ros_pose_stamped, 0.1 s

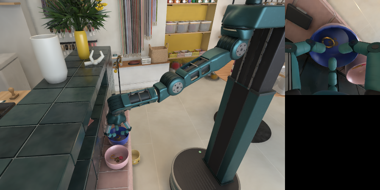R 656 17 43, 0 0 -100, -6 100 0, 30, tips 0 -25 136, 20 11 136, -20 11 136. Camera 686 635 642, -22 -83 -52, -97 26 0
pose: {position: {x: 0.6559, y: 0.0170, z: 0.0432}, orientation: {x: 0.028, y: -1.000, z: -0.001, w: 0.001}}
gripper: {position: 0.0302}
thumb: {thumb_x: 0.0000, thumb_y: -0.0246, thumb_z: 0.1361}
index: {index_x: 0.0197, index_y: 0.0114, index_z: 0.1358}
middle: {middle_x: -0.0198, middle_y: 0.0114, middle_z: 0.1355}

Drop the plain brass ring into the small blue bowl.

pose: {position: {x: 0.6550, y: 0.0173, z: 0.0441}, orientation: {x: 0.028, y: -1.000, z: 0.000, w: -0.001}}
gripper: {position: 0.0437}
thumb: {thumb_x: 0.0000, thumb_y: -0.0306, thumb_z: 0.1361}
index: {index_x: 0.0267, index_y: 0.0154, index_z: 0.1358}
middle: {middle_x: -0.0250, middle_y: 0.0150, middle_z: 0.1355}
